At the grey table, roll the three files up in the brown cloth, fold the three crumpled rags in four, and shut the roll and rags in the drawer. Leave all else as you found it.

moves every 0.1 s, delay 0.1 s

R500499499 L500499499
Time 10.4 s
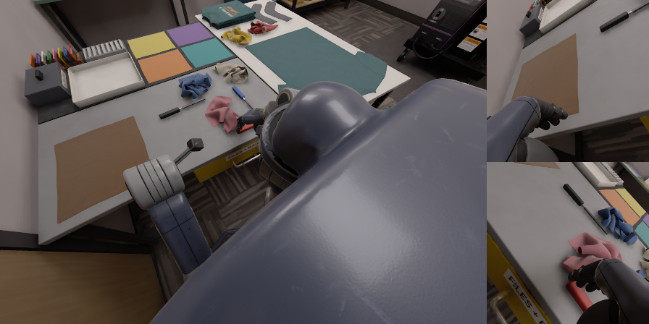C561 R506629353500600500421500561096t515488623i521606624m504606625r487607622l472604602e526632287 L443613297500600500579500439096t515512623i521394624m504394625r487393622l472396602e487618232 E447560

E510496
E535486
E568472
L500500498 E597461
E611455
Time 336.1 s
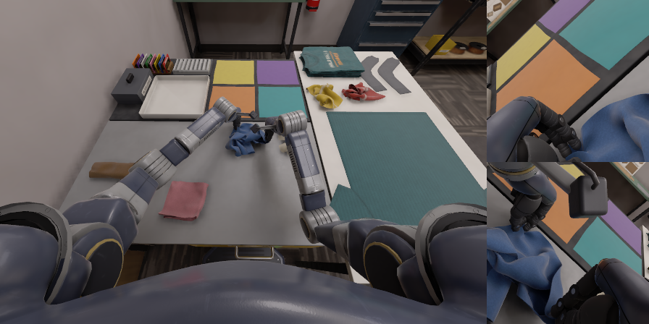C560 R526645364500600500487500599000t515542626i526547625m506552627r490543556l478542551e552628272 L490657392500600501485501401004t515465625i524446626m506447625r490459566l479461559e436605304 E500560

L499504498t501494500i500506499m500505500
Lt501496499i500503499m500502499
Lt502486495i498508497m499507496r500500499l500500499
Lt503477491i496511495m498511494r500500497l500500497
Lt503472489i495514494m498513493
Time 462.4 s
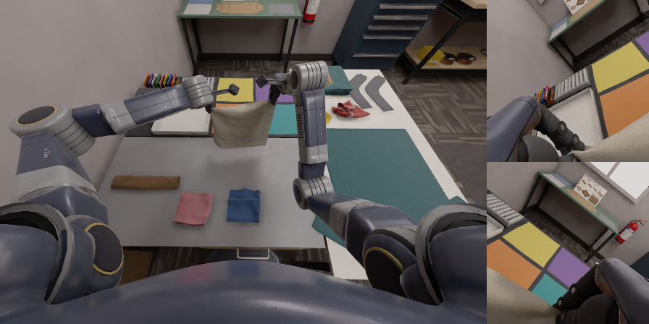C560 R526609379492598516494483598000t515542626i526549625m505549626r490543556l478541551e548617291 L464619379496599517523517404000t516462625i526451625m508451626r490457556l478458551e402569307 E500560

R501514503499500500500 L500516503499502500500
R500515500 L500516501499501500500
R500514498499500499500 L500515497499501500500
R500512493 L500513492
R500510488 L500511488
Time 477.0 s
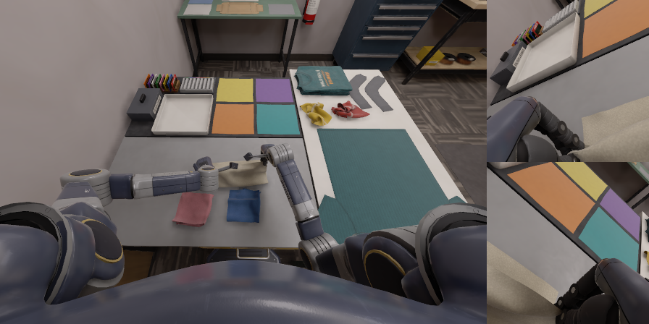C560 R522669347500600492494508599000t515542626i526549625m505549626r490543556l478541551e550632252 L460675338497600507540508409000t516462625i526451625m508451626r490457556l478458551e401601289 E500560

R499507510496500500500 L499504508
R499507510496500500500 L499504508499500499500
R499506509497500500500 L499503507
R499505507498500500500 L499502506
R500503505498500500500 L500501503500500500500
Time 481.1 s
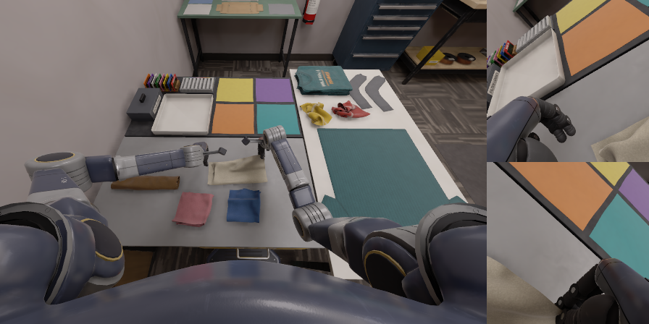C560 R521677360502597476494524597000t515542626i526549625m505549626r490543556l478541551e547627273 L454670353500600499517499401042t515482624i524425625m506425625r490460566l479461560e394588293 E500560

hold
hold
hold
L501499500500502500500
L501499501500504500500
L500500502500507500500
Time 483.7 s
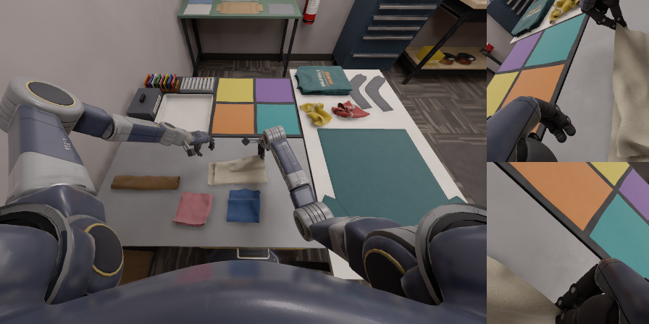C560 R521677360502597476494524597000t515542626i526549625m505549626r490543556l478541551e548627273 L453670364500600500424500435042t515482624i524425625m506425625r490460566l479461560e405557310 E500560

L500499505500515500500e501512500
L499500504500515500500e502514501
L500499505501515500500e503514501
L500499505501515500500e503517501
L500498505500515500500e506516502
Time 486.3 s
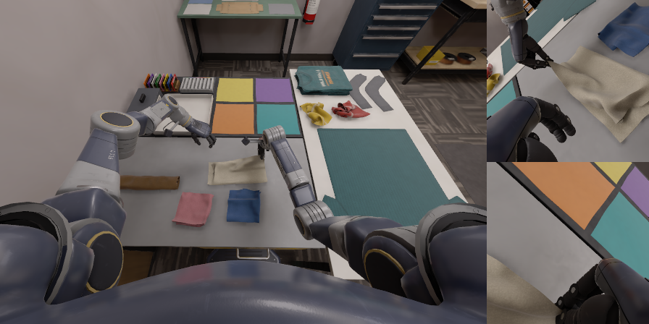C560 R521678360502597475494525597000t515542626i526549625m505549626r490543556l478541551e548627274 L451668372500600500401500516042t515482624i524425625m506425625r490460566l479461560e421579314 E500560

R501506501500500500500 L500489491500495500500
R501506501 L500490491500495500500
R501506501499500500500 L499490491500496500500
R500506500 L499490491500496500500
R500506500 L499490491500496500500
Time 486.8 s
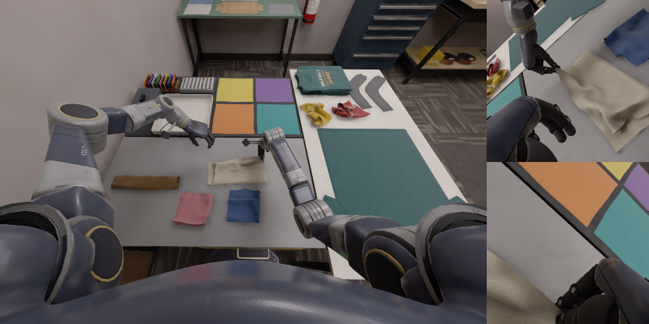C560 R522682361502597474494526596000t515542626i526549625m505549626r490543556l478541551e548626275 L450663368500600500400500508042t515482624i524425625m506425625r490460566l479461560e409570311 E500560

R501506500 L499490491500496500500
R501506500500500500500 L500491491500496500500
R501505501499500500500 L500491491500496500500
R501505501 L499491491500496500500
R501504501 L499492492500497500500
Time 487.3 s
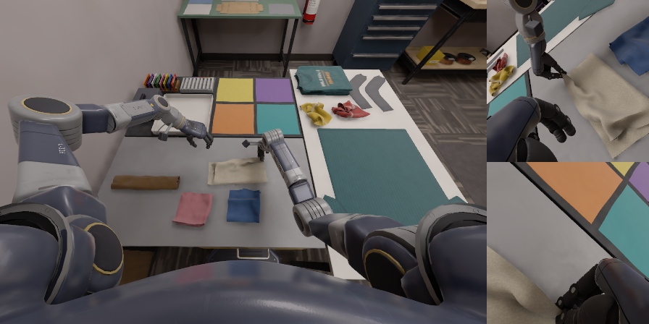C560 R522685362502596473494527596000t515542626i526549625m505549626r490543556l478541551e548626276 L450658363500600500400500500042t515482624i524425625m506425625r490460566l479461560e402563307 E500560

R501503499 L500495495500498500500
R501501499 L501497497500498500500
R501501499 L501498498
hold
hold
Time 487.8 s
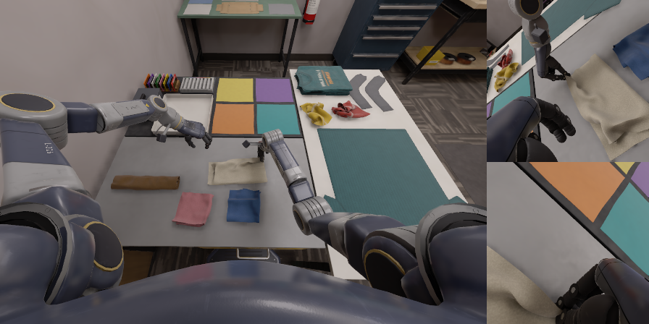C560 R522687363502596473494527596000t515542626i526549625m505549626r490543556l478541551e548626277 L449656361500600500400500496042t515482624i524425625m506425625r490460566l479461560e399560306 E500560

hold
Rm499488493
Rt502516494i497495498m500496496r500499502l500500501
Rt500496498i499508500m500510498r500499504l501497503
Rt499483499i499518500m500519499r500496507l501498507
Rt499480499i499518500m500519500r500498507
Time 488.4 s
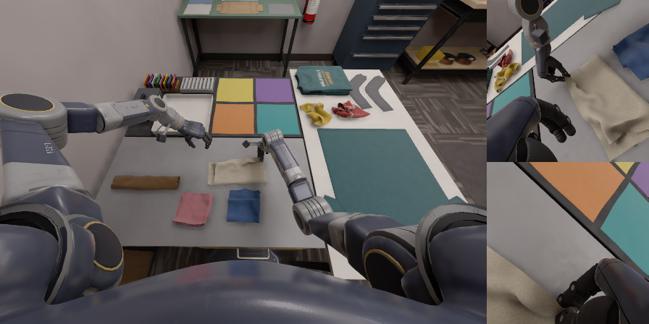C560 R522687363502596473494527596000t516541625i525553626m506555625r490542559l479540554e548626277 L449656361500600500400500496042t515482624i524425625m506425625r490460566l479461560e399560306 E500560

R501499500i499515500l500500504
Rt500494500i499506500m499504500r500500502
Rr500500502l500500501
Ri499499500m500499500
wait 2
R500499500
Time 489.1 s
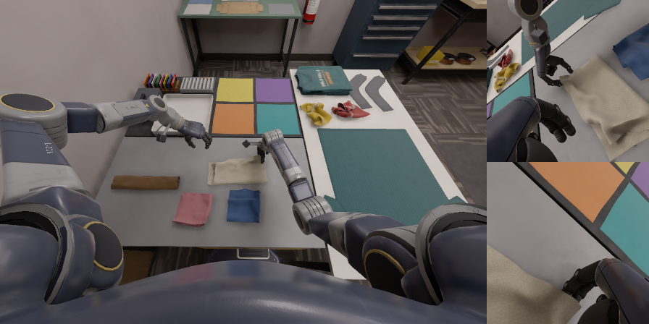C560 R522687363502596473494527596032t515523625i523570626m506570625r490540566l479539559e548625277 L449656361500600500400500496042t515482624i524425625m506425625r490460566l479461560e399560306 E500560

hold
R500499501
hold
R500499501
R500499501
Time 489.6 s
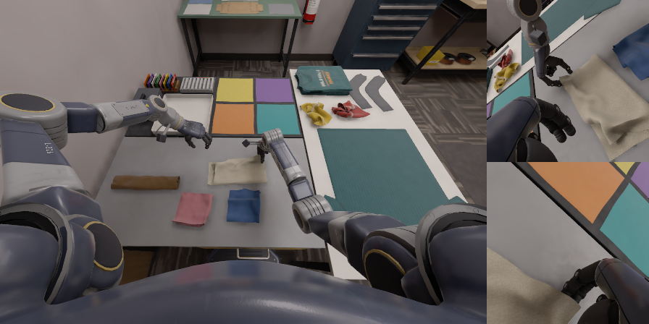C560 R522687363502596473494527596031t515523625i523570626m506570625r490540566l479539559e548625278 L449656361500600500400500496042t515482624i524425625m506425625r490460566l479461560e399560306 E500560

R501499501
R501499501
R501497502
R501495502
R501493501
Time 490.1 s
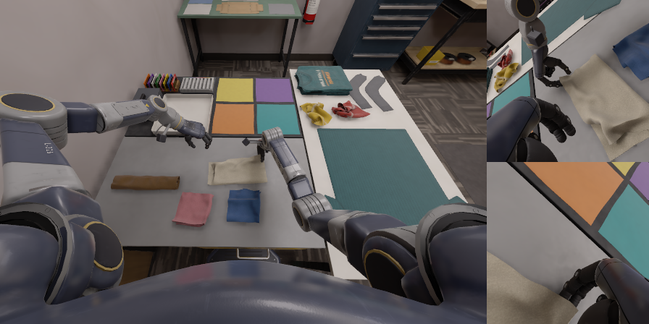C560 R522686365502596473494527596031t515523625i523570626m506570625r490540566l479539559e547625279 L449656361500600500400500496042t515482624i524425625m506425625r490460566l479461560e399560306 E500560

R501492501
R501491501
R502490501
R502490501501497500500
R503489502504494501500
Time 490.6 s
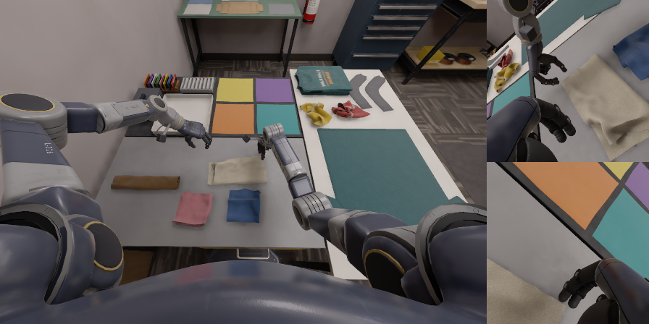C560 R522682366502596473493527596031t515523625i523570626m506570625r490540566l479539559e548624280 L449656361500600500400500496042t515482624i524425625m506425625r490460566l479461560e399560306 E500560

R504487502506491502500
R505486502507489502500
R504485502508489501500
R504486502508489501500
R504489502506491502500 L500499499
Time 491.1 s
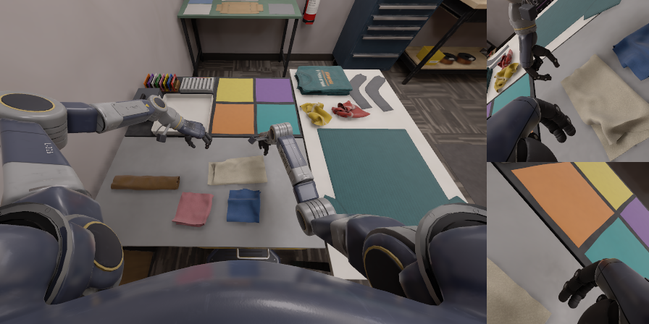C560 R524675368504599486475514596031t515523625i523570626m506570625r490540566l479539559e550626276 L449656361500600500400500496042t515482624i524425625m506425625r490460566l479461560e399560306 E500560

R503492501504493501500
hold
R501498499501499500500
hold
hold
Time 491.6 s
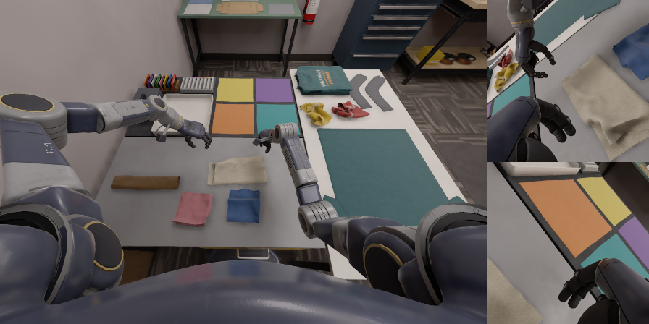C560 R525672369504600492466509594031t515523625i523570626m506570625r490540566l479539559e551627274 L449656361500600500400500496042t515482624i524425625m506425625r490460566l479461560e399560306 E500560

hold
L504499499500500499500
L511500501501498496500
L520500504502496493500
L529500506503493489500
L537498509504490486500
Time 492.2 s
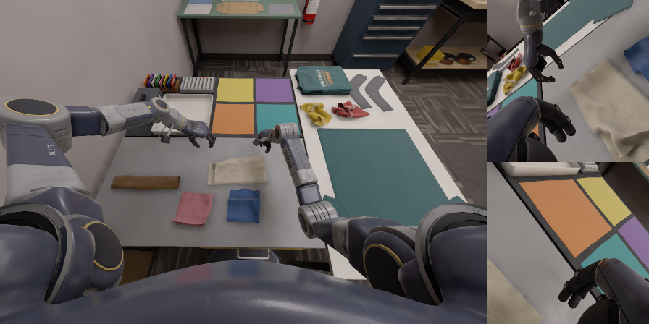C560 R525672369503600492467509594031t515523625i523570626m506570625r490540566l479539559e551627274 L456656363508600502401508491042t515482624i524425625m506425625r490460566l479461560e399563305 E500560

L542495512505487483500
L545492516504484480500
L544488519503480479500
L542484523504477478500e506538490
L536481527504475478500e509541488
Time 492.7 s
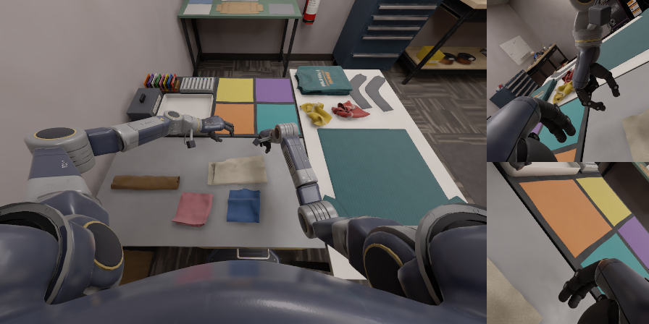C560 R525672369503600492467509594031t515523625i523570626m506570625r490540566l479539559e551627274 L480651372539591516417542464042t515482624i524425625m506425625r490460566l479461560e399578302 E500560

L526481529502472479500
L514484528498469481500
L501491524493467482500
L492499518490468485500
L493501509493473494500
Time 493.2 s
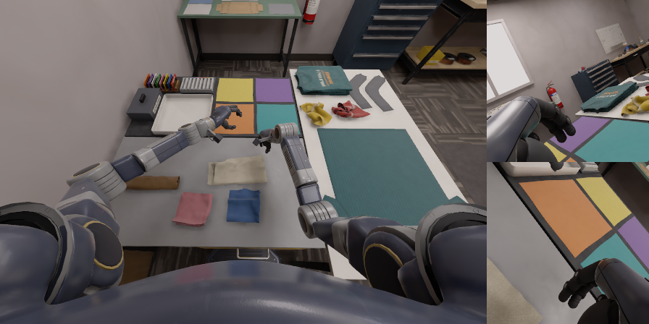C560 R525672369503600492467509594031t515523625i523570626m506570625r490540566l479539559e551627274 L489644388553575539468561427042t515482624i524425625m506425625r490460566l479461560e405601292 E500560

L497500500496479504500e529538475
L493503493495483510500e532535474
L486509487492486512500e531530473
L479513481489487511500e529525474
R500500499 L474517476486489511500e526520474
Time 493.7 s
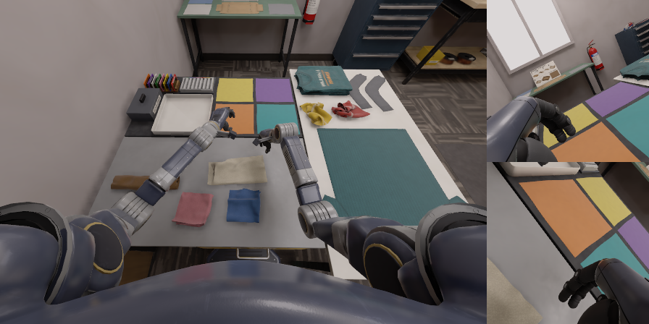C560 R525672369503600492467509594031t515523625i523570626m506570625r490540566l479539559e551627274 L482647386529585544491548413042t515482624i524425625m506425625r490460566l479461560e419621278 E500560

L472520471485491511500e524516475
L473521467484493510500e521513476
L474521465484495509500e518510478
L476520465485497508500e516507481
L480517467486498506500e513505484
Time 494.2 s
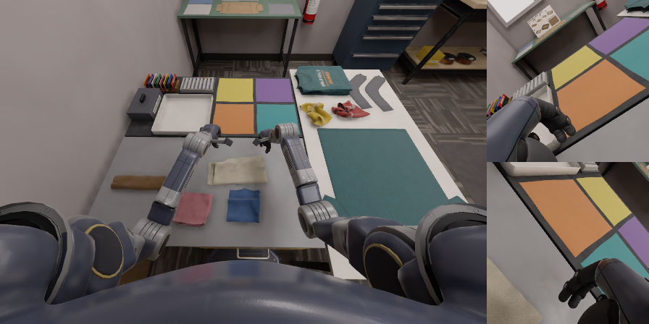C560 R525672369503600492467509594031t515523625i523570626m506570625r490540566l479539559e551627274 L467659369507598519498519402042t515482624i524425625m506425625r490460566l479461560e432630263 E500560

L483513471488498505500e510504488
L487510476490499504500e507502491
L492507483493500502500
L496503491496500501500
L498501496
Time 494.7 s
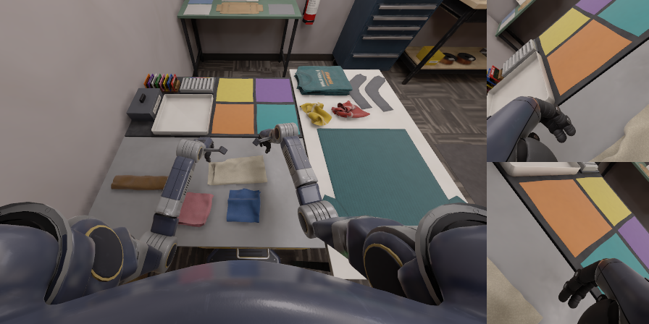C560 R525672369503600492467509594031t515523625i523570626m506570625r490540566l479539559e551627275 L459666355500600501499501400042t515482624i524425625m506425625r490460566l479461560e437632255 E500560

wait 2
Lt500499500m500501500
L500501499t500495500i500504500m500505500
L500504499
L501509500i500504500
L501513500t500497500i500501500
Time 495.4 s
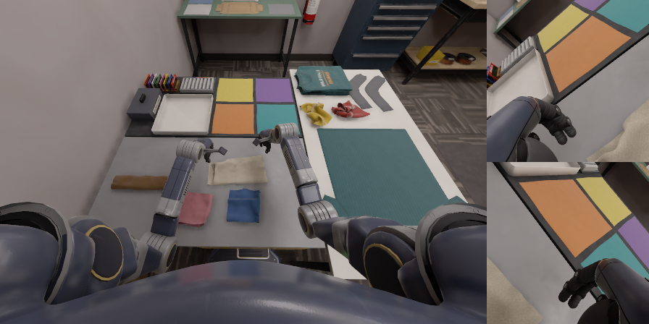C560 R525672369503600492467509594031t515523625i523570626m506570625r490540566l479539559e551627275 L459667355500600500499500400035t515478624i524428625m506429625r490460566l479461560e437632255 E500560

L501516500t500499500i500501500
L501518500t500497499i500501500m500502499l500500499
L501519500t500501500m499500500l501500500
L500518500501499500500m500499500l501500500
L500516500
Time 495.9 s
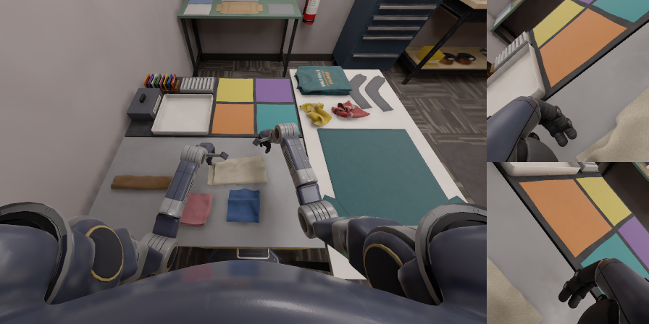C560 R525672369503600492467509594031t515523625i523570626m506570625r490540566l479539559e551627274 L459676355500600499499499400030t515475624i523430625m506431625r490460566l479461559e438632254 E500560

L501514499
L501512499
L500511499
L500509499
L500508499
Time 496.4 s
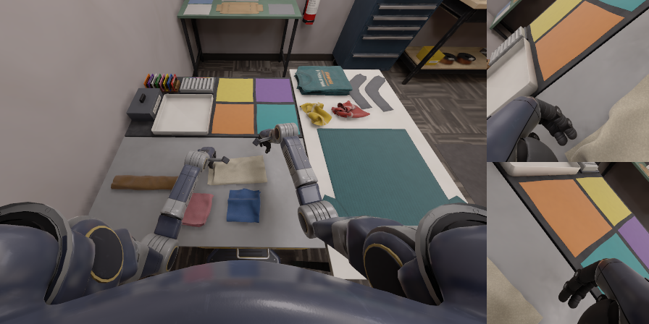C560 R525672369503600492467509594031t515523625i523570626m506570625r490540566l479539559e551627274 L459684355500600500500500400032t515477624i523430625m506429625r490460566l479461559e438632253 E500560

L500507499
L500506499
L500504499
L500502499
hold
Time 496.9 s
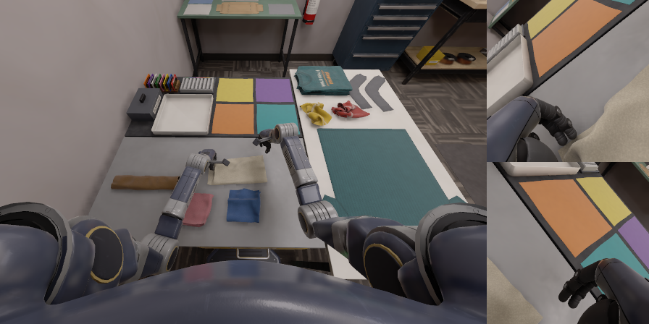C560 R525672369503600492467509594031t515523625i523570626m506570625r490540566l479539559e551627274 L459688355500600500500500400032t515477624i523430625m506429625r490460566l479461559e438632253 E500560

hold
hold
L500499500t500495500i500504500m500504500
hold
L500500501i500504500m500504500
Lt500496500i500504500m500504500
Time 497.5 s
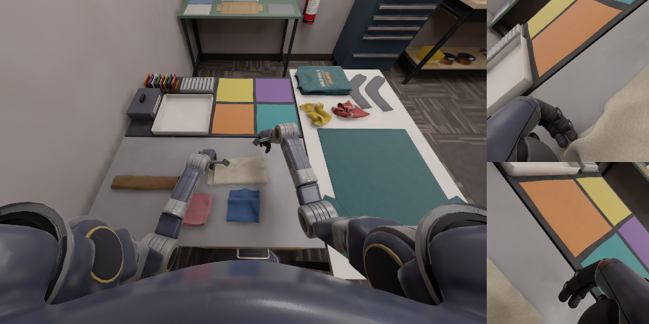C560 R525672369503600492467509594031t515523625i523570626m506570625r490540566l479539559e551627274 L459689356500600500500500400025t515473624i523433625m506433625r490460566l479461559e438632253 E500560

L500499501t500496500i500504500m500504500
Lt500496500i500504500m500504500
L500499500t500496500i500504500m500504500
L500499500t500496500i500504500m500504500
L500500501t500496500i500504500m500505500
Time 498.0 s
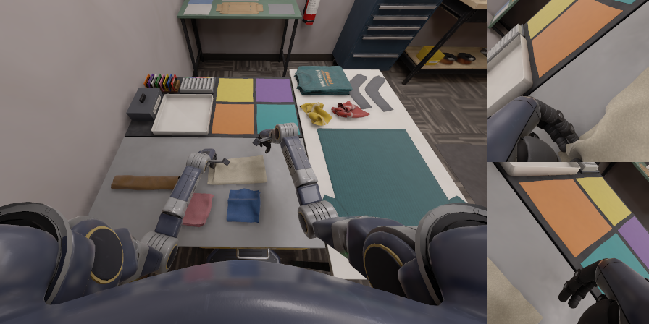C560 R525672369503600492467509594031t515523625i523570626m506570625r490540566l479539559e551627274 L459689356500600500500500400013t515467624i524440625m506439625r490460566l479461559e438632254 E500560

L500500501t500496500i500504500m500505500
Lt499496500i500504500m500505500
Lt499496500i500505500m500505500
Lt500496500i500505500m500505500
Lt500495500i500505500m500505500
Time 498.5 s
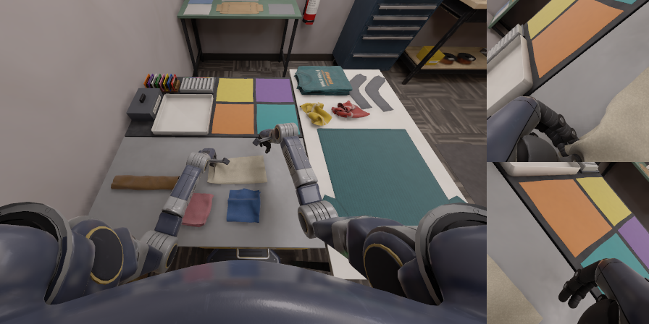C560 R525672369503600492467509594031t515523625i523570626m506570625r490540566l479539559e551627274 L459689357500600500500500400000t515462625i524446626m506446625r490460566l479461559e438632255 E500560

Lt500494500i500506500m500506500
Lm500504499
Lt501490497i499505498m499505497
Lt501483495i498507498m499508496r500499498l500500498
Lt502480493i497508497m499509495r500500497l500500497
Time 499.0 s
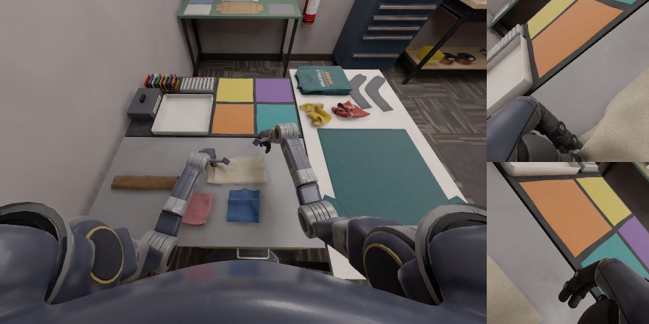C560 R525672369503600492467509594031t515523625i523570626m506570625r490540566l479539559e551627274 L459689357500600500500500400000t514462626i524450625m507449626r490460566l479461559e438632255 E500560

Lr500500497
Lr500500497l501500497
Lr500500497
L498499501r500500497l500499498
L497498502r500500497l500500498
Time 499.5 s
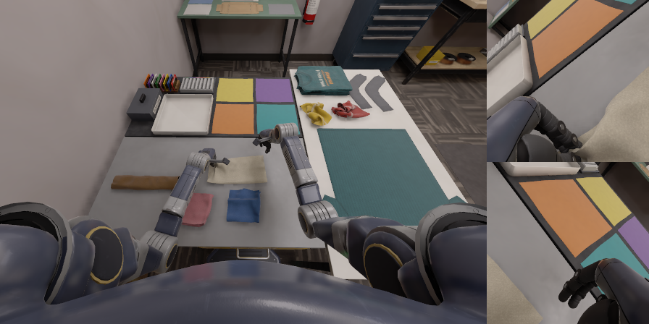C560 R525672369503600492467509594031t515523625i523570626m506570625r490540566l479539559e551627275 L459689357500600500500500400000t514461626i524450626m507449626r490460561l479461555e438632255 E500560

L497498503l500500498
L497498503r500499498l500499498
L497498503
L496498503l500499499
L496498504r499499499l500499499
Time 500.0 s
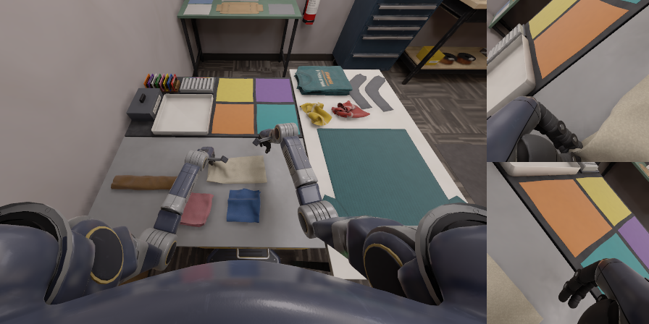C560 R525672369503600492467509594031t515523625i523570626m506570625r490540566l479539559e551627274 L457688359500600500500500400000t514461626i524450626m507449626r491459557l479459552e437631257 E500560

L497498503500501500500
L498498503r499499499l500499499
L497498503r500498499
hold
hold
